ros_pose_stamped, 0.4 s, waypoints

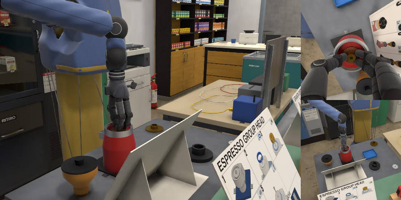R 726 -367 187, -1 0 -100, 98 -20 -1, 22, tips 0 -22 177, 15 23 178, -15 23 178. Base. Camera 1568 -1038 588, -68 68 -28, 71 71 0
pose: {position: {x: 0.7255, y: -0.3674, z: 0.1873}, orientation: {x: -0.773, y: -0.634, z: 0.001, w: 0.004}}
gripper: {position: 0.0222}
thumb: {thumb_x: 0.0000, thumb_y: -0.0219, thumb_z: 0.1768}
index: {index_x: 0.0152, index_y: 0.0226, index_z: 0.1778}
middle: {middle_x: -0.0152, middle_y: 0.0231, middle_z: 0.1775}
base: {forward: 0.0000, left: 0.0000, turn_left: 0.000}

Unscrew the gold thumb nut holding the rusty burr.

pose: {position: {x: 0.7260, y: -0.3679, z: 0.1866}, orientation: {x: -0.771, y: -0.637, z: 0.000, w: 0.004}}
gripper: {position: 0.0146}
thumb: {thumb_x: 0.0000, thumb_y: -0.0216, thumb_z: 0.1760}
index: {index_x: 0.0152, index_y: 0.0137, index_z: 0.1782}
middle: {middle_x: -0.0152, middle_y: 0.0161, middle_z: 0.1785}
base: {forward: -0.0003, left: 0.0006, turn_left: 0.000}
